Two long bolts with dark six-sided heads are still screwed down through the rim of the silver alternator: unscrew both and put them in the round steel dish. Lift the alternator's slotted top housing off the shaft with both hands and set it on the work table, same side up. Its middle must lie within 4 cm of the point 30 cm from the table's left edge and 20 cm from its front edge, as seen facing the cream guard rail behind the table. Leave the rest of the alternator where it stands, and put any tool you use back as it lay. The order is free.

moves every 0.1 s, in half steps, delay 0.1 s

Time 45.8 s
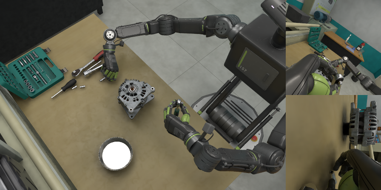C562 R450804439445571457562500422010t518529607i518565608m506543574r490540566l479539559e531764491 L528716354518535592598500481008t514465624i524442625m506443625r490457556l478458551e607740312

R503496500
Ri499501500
hold
hold
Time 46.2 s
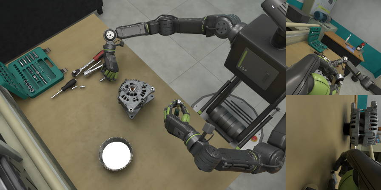C562 R450804439445572457562500422010t517529606i517565608m506543574r490540566l479539559e531764491 L528716354518535592598500481008t514465624i524442625m506443625r490457556l478458551e607740312

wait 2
Rt500503500i500497500
Rt500505500i501495500
hold
Ri501495500
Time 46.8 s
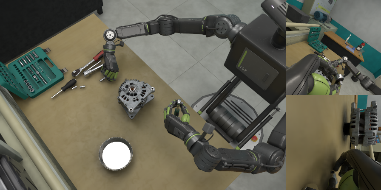C562 R450804439445572457562500422004t517533607i518562608m506543574r490540566l479539559e531764491 L528716354518535592598500481008t514465624i524442625m506443625r490457556l478458551e607740312

Ri500495500
R503498500t500501500i500495500
Rt500502500i500497500
R503500500t500500499i500499499r500500499
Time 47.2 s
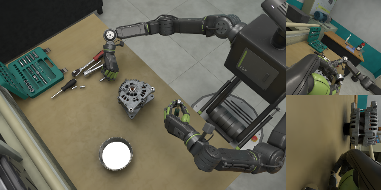C562 R450804439445571457562500422001t517534607i518558608m506543574r490540566l479539559e531764491 L528716354518535592598501481008t514465624i524442625m506443625r490457556l478458551e607740312

Rt501502498i501497498m500500497r500500497l500500498
Rl501500497
R503500500t501503498m500500497r500500497
Rt500504498i500496498m500500497r500500497l501501498
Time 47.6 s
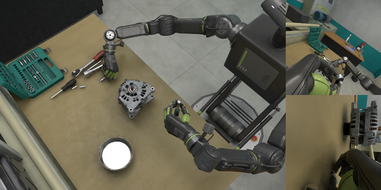C562 R450804438445571457562500422001t518534606i519557607m506543571r490540563l479539557e531764491 L528716354518535592598500481008t514465624i524442625m506443625r490457556l478458551e607740312

Rm500500497r500500497l500500498
Rm500500497r500500497l500500498
Rm500500497r500500497l500500498
Ri501495498m500500497l500501498
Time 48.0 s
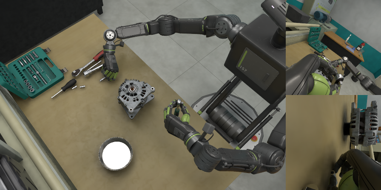C562 R450804438445571457562500422001t518535605i519557607m507543567r490540559l479540554e531764491 L528716354518535592598501481008t514465624i524442625m506443625r490457556l478458551e607740312

R503496500t500506498i501493497m500500497r500501498l500501498
R503492500m500500497r500501498l500501498
R503486500m500501498l500501498
R503482500t501504499i501496498r500501499
R503478500t501503499r499502499
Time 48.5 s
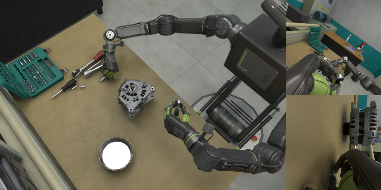C562 R450803439445572457562500422001t517535606i518557608m507544563r490541557l478541551e531763491 L528716354518535592598500481008t514465624i524442625m506443625r490457556l478458551e607740312

R503476500m500500501r499502500l500500501
R503476500
R503478500r500500501
R503484500
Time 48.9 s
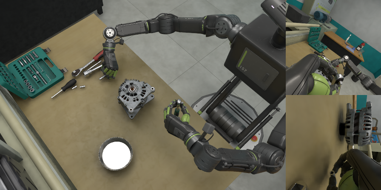C562 R450799438445572457562500422001t518535606i519557608m507544564r490543557l478542552e531762492 L528716354518535592598500481008t514465624i524442625m506443625r490457556l478458551e607741312

hold
hold
R511474493502512481500
R520452488505522463500
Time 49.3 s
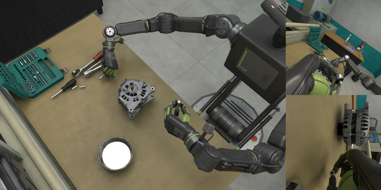C562 R451797438446573457561500421001t518535606i519557608m507544564r490542558l478542552e531761493 L528716354518535592598500481008t514465624i524442625m506443625r490457556l478458551e607741312

R521440486505526455500m500500501
R521442486507528454500 Lt502479492i497511496
R523444485507528454500
R521446486505526455500
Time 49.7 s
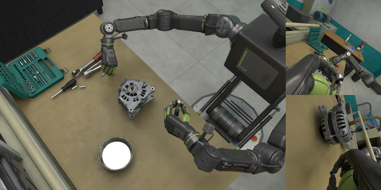C562 R455786436466589471542487410001t518535606i519557608m507544565r490542558l478542552e528755492 L528716354518535592598501481008t514465624i523442625m506443625r490457556l478458551e607741312

R521446486505526455500
R521446486505526453500
R523448485505528453500
R524454483505528455500
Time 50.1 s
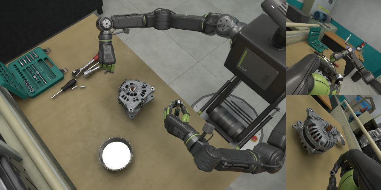C562 R460776434494598479518481403001t518535606i519557608m507544565r490542558l478542552e524750488 L528716354518535592598500481008t514465624i522442625m505443625r490457556l478458551e607741312

R526460480505526455500
R529466477507526454500
R533474475507526454500
R536478475505526455500
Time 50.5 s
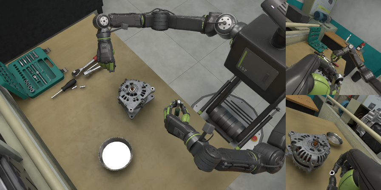C562 R467768429523596483492485402001t518535606i519557608m507544565r490542558l478542552e521748484 L528716354518535592598500481008t514465624i522442625m505443625r490457556l478458551e607741312

R534478474505528455500e498496499
R534482474505526455500
R532488477505522463500
R529496480503516471500
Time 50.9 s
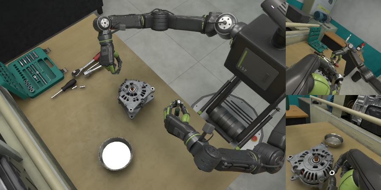C562 R475764424549585480470495405001t518535606i519557608m507544565r490542558l478542552e521748484 L528716354518535592598501481008t514465624i522442625m505443625r490457556l478458551e607740312

R524504483503510484500
R520510485
R514506493
hold
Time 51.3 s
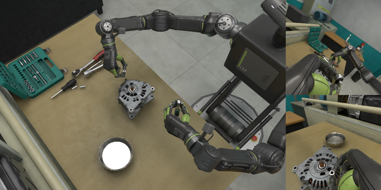C562 R479766420556580479464501407001t518535606i519557608m507544565r490542558l478542552e523750486 L528716354518535592598500481008t514465624i522442625m505443625r490457556l478458551e607741312

hold
R503498500
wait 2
R503504500497500495500
R503510503493500489500 Lt501479492i499511496m500510496
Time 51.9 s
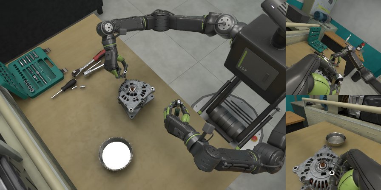C562 R480766420556580478464500407001t518535606i519557608m507544565r490542558l478542552e523751486 L528716354518535592598500481008t514465624i522442625m505443625r490457556l478458551e607740312

R503514503493500486500
R504514501494500488500
R506510499496498492500
R503506500
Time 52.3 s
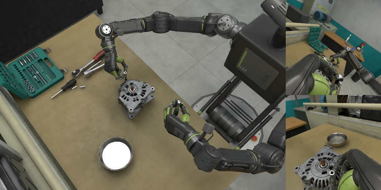C562 R480769421564573475464499407001t518535606i519557608m507544565r490542558l478542552e523753484 L528716354518535592598500481008t513465624i523443625m506443626r490457556l478458551e607741312

R503504500
R503502500
hold
hold
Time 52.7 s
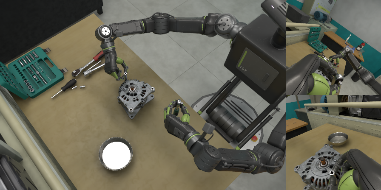C562 R480770421564573475464499407001t518535606i519557608m507544565r490542558l478542552e523753484 L528716354518535592598500481008t513465624i523443625m506443626r490457556l478458551e607741312

R502498501498500496500
R497500503494500485500
R495502503492500478500
R495502503492500478500 L503498500
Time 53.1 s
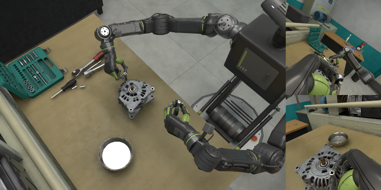C562 R479771421569567473464499407001t518535606i519557608m507544565r490542558l478542552e522753480 L528716354518535592598501481008t513465624i523443625m506443626r490457556l478458551e607740312

R497502503493500484500
R502500501496500492500
R503498500 Lt503479492m500511495
hold
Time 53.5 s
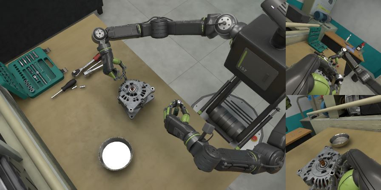C562 R478771421575558470464499407001t518535606i519557608m507544565r490542558l478542552e521753477 L528716354518535592598500481008t513465624i523443625m506443626r490457556l478458551e607741312

R506498499
R507498498
R507498498502500504500
R507496498504500508500
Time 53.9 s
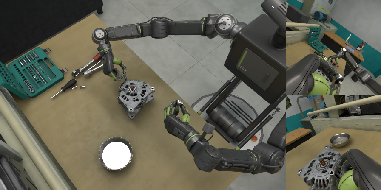C562 R479771421575559470464499407001t518535606i519557608m507544565r490542558l478542552e521754478 L528716354518535592598500481008t514465624i524443625m507443626r490457556l478458551e607741312

R508496499506500512500
R508494499504500514500
R508494499504500514500
R507496498504500511500
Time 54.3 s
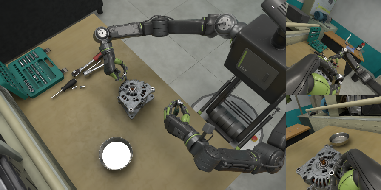C562 R480771421570566473464499407001t518535606i519557608m507544565r490542558l478542552e522754482 L528716354518535592598500481008t514465624i524443625m507443626r490457556l478458551e607741312

R507498498502500510500
R506498499504500508500
R506498499504500508500
R504498498504502508500
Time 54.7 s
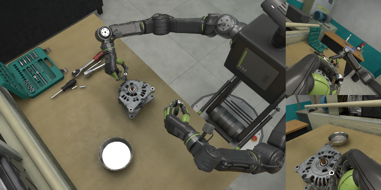C562 R480772421565572475464500407001t518535606i519557608m507544565r490542558l478542552e523754484 L528716354518535592598500481008t514465624i524443625m507443626r490457556l478458551e607741312

hold
R502498501498500499500
R499500502497500495500
hold
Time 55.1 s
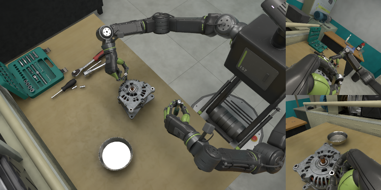C562 R480772421564573475464499407001t518535606i519557608m507544565r490542558l478542552e523754484 L528716354518535592598501481008t514465624i524443625m507443626r490457556l478458551e607741312

hold
Lt504479492
hold
Rt500501500i500498499
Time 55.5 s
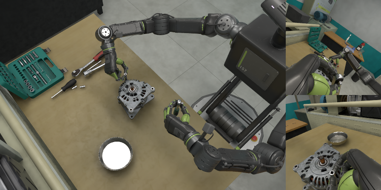C562 R480772421565572474464499407001t518535606i519557608m507544565r490542558l478542552e523754484 L528716354518535592598500481008t514465624i524442625m507443626r490457556l478458551e607741312

Rt500500501i500499500
Rt500498500i500502500
Rt500496500i500505500
Rt500492498i499511499m500500502r500500502l500500501
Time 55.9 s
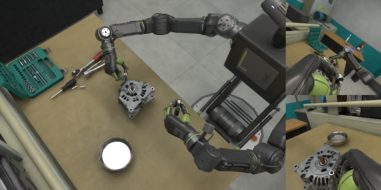C562 R480772421565572474464499407003t518533607i519558608m507544565r490542558l478542552e523754484 L528716354518535592598500481008t515465624i524442625m507443626r490457556l478458551e607741312

Rt500492502i499510500m500499505r500500503l501498503
Rt499496500i499506500m500500506r500500504l500499502
Rm500500506r500500503l501498503
Rl501498503
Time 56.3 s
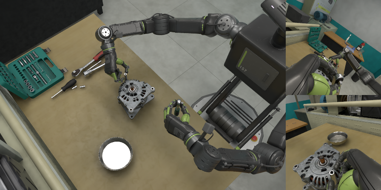C562 R480772421565572474464499407015t517525607i518568607m507544571r490542561l478540555e523754484 L528716354518535592598500481008t515465624i524442625m507443626r490457556l478458551e607741312

Rt500501500r500500502
Rm500500501r500500502l500500502
R503494500
R503486500r500499501l500500501
R504476501r500499501l500500501
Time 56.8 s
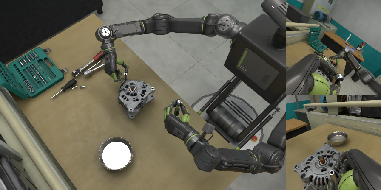C562 R480772421565572474464499407014t517526606i518568607m506544574r490542564l478539558e523754484 L528716354518535592598500481008t515465624i524442625m507443626r490457556l478458551e607741312

R504460501
R503442500r500499501
R503424500
R504412498r500499501
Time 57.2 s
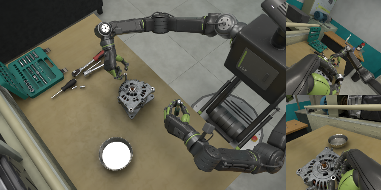C562 R480762421565572474464499407014t517527606i518568607m506544574r490541565l478539559e521750483 L528716354518535592598500481008t515465624i524442625m507443626r490457556l478458551e607741312

R504426498
R504462498
R503490500
hold
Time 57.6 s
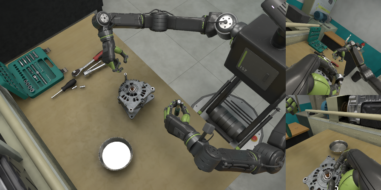C562 R480751421564572474464499407014t517527606i518568607m506544574r490540566l478539559e520746481 L528716354518535592598501481008t515465624i524442625m507443626r490457556l478458551e607741312

hold
hold
Re499494502
R506498499
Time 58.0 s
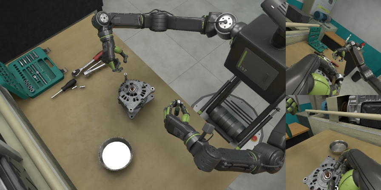C562 R480751421565572474464499407014t517527606i518568607m506544574r490540566l478539559e520746482 L528716354518535592598500481008t515465624i524442625m507443626r490457556l478458551e607741312

hold
hold
hold
Rt504501501i499503502m500500502
Rt525514503i499521509m499499515r500500505l501500502
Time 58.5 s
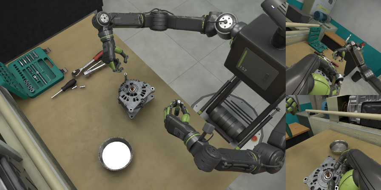C562 R480751421565572474464499407014t518527607i517569608m506544574r490540566l478539559e520745482 L528716354518535592598500481008t515465624i524442625m507443626r490457556l478458551e607741312

Rt543533495i501548506m497528545r498509535l500499513
Rt543550482i504563491m497581543r494552554l492522540
Rt522556469i508547484m499601513r492596530l483565537
Rt496548469i509526484m501576486r493588499l479578513
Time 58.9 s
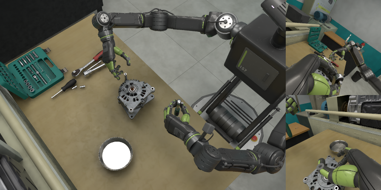C562 R480751421565572474464499407035t569575593i520633606m503617624r484590622l472561601e520745482 L528716354518535592598500481008t515465624i524442625m507443626r490457556l478458551e607740312

Ri506510491m501532482r499548482l487558488
Ri503501499m500507494l497521487
Rt498503498i499483511m500491505r502499500l500505495
Rt503496503i498459514m500468513r502481509l502492505 Lt502479492i498510496m499511494
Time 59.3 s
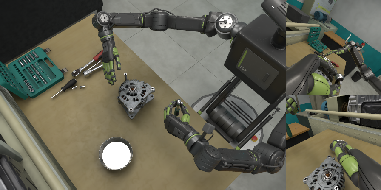C562 R480751421565572474464499407022t557604573i526636603m504645609r483637605l459618590e520745482 L528716354518535592598500481008t515465624i524442625m507443626r490457556l478458551e607740312

Rt502495505i497451504m501449507r503458509l505474509
Rt504495504i498461495m501452497r503451499l508460504
Rt506496502i499481495m500472493r502463492l507463495
Rt505497501i500491497
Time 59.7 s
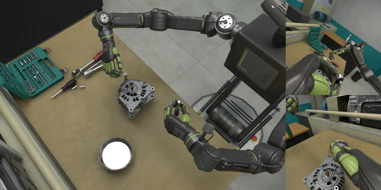C562 R480751421565572474464499407000t562598578i523584607m505589613r486584609l467577596e520745482 L528716354518535592598500481008t515465624i524442625m507443625r490457556l478458551e607740312

Rt502498502m500495498l501492496
Rl500497498
Rt502498500
Rt502499498
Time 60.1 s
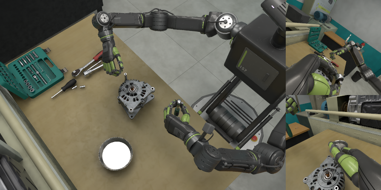C562 R480751421565572474464499407000t565596580i523580605m505584611r487579606l468569591e520745482 L528716354518535592598500481008t515465624i524442625m507443625r490457556l478458551e607740312

Rt503499497
Rt514492499
Rt514492499
Rt514491499
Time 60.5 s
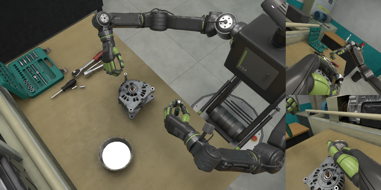C562 R480751421565572474464499407000t577590578i523580605m505584611r487579606l468568591e520745482 L528716354518535592598500481008t515465624i524442625m507443625r490457556l478458551e607740312

Rt513491497
Rt513490496
Rt512491494
Rt511491493
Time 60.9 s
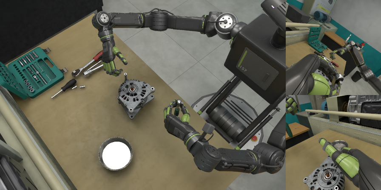C562 R480751421565572474464499407000t592579573i523580605m505584611r487579606l468568591e520745482 L528716354518535592598500481008t515465624i524442625m507443625r490457556l478458551e607740312

Rt511490493
Rt510488495
Rt510487496
R513488477496504492500t509487495
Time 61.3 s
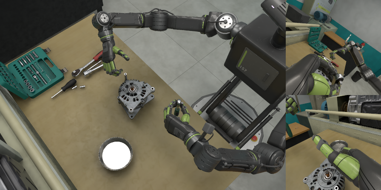C562 R480751421565572474464499407001t605565566i523580605m505584611r487579606l468568591e520745482 L528716354518535592598500481008t515465624i524442625m507443625r490457556l478458551e607740312

R531472440489510476500t508487494
R545460413485516465500t508488492
R549456406485518462500t507487493
R552458405482520462500t506487493
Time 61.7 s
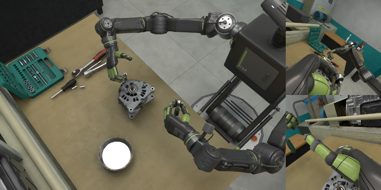C562 R488743404575554462454501411017t615550557i523580605m505584611r487579606l468568591e520751479 L528716354518535592598500481008t515465624i524442625m507443625r490457556l478458551e607740312

R557464407482518462500t505487492e511534496
R562472411485516467500t505486492
R569480412487512474500t504486492
R576488413491510480500t503486493
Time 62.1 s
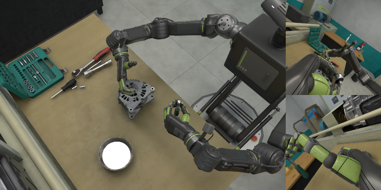C562 R501737384580530448445504417034t621533548i523580605m505584611r487579606l468568591e522758478 L528716354518535592598500481008t515465624i524442625m507443625r490457556l478458551e607740312

R581494414492510481500t502486493
R582496415491510482500t501485493
R585496415491510482500t501485493
R585496415491510482500t500487493e503522468
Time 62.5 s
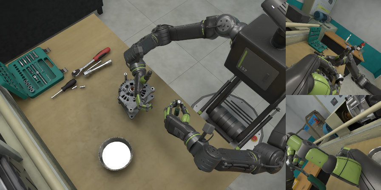C562 R518736365579516441440507420052t623515539i523580605m505584611r487579606l468568591e524764473 L528716354518535592598500481008t515465624i524442625m507443625r490457556l478458551e607740312

R585496415491510482500e501518464
R567496436493506486500t500494497
R535496469t499496498
R508500494500502497500
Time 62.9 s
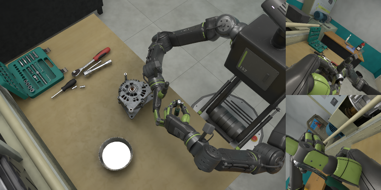C562 R531735352578505437437509423057t623510536i523580605m505584611r487579606l468568591e524767466 L528716354518535592598501481008t515465624i524442625m507443625r490457556l478458551e607740313

hold
Rt500499498 Li498509497m499510495
R511498499t501500499
R527500496502498501500
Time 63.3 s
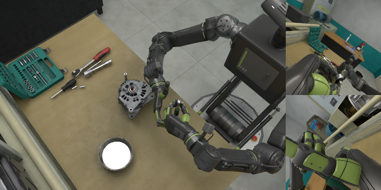C562 R532735352577505437437510423061t623506533i523580605m505584611r487579606l468568591e524767467 L528716354518535592598500481008t515465624i524442626m506443625r490457556l478458551e607740313

R538502492t500498500
R540502492502498501500
R537500496
R529498503500498500500
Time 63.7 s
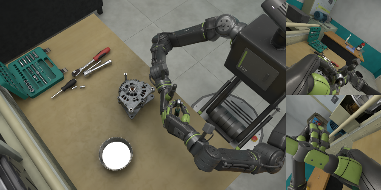C562 R539736351578506438438510422060t623507535i523580605m505584611r487579606l468568591e524767466 L528716354518535592598501481008t515465624i523442626m506443625r490457556l478458551e607741312

R523498506
R521498509
R516498508
R510496503
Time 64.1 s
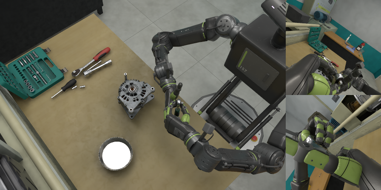C562 R543736352579506438438511422060t623507534i523580605m505584611r487579606l468568591e525768468 L528716354518535592598500481008t515465624i523442626m506443625r490457556l478458551e607741312

hold
hold
hold
Ri500496502m499496502r498496502l499497502
Ri501496502m498496502l499494498
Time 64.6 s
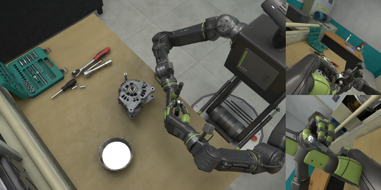C562 R543736352579506438438511422060t623506534i523579606m505583612r486578607l468568591e525768468 L528716354518535592598500481008t515465624i523442626m506443625r490457556l478458551e607740313

Ri501493498m499492498r499493498
Ri501493498m501492497r501493497l500494498
Ri500493497m501492497r501493497l500495497
Ri500494497m501493497r501493497l500495497
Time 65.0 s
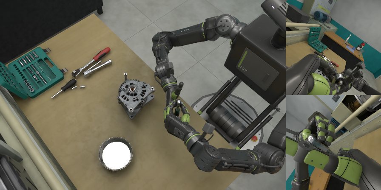C562 R543736352579506438438511422051t623506534i524571604m505573610r486569605l467560589e525768468 L528716354518535592598501481008t515465624i523442626m506443625r490457556l478458551e607740313

Ri499494497m500493497r501493497l501495497
Ri499494497m500493496r501494496l502496497
Ri499494496m500493496r501494496l502496497
Ri499494496m500494496r501494496l502496497
